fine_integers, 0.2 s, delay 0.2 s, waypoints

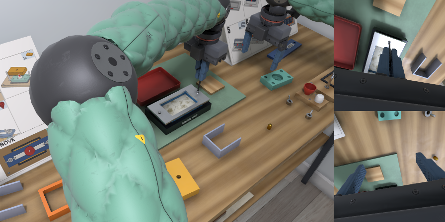R 718 -489 138, 0 0 -100, -100 -1 0, 100. L 773 -300 117, -1 0 -100, -99 -14 1, 4. Base. Camera 302 246 667, 53 -48 -70, -63 -78 6
71835,-48942,13767,-22260,22107,-15,10035,77347,-30019,11714,23669,-20572,-37,359,0,0,0

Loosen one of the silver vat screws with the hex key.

71842,-48896,13795,-22263,22107,-22,10035,77378,-29991,12046,23753,-20549,-64,0,0,14,11
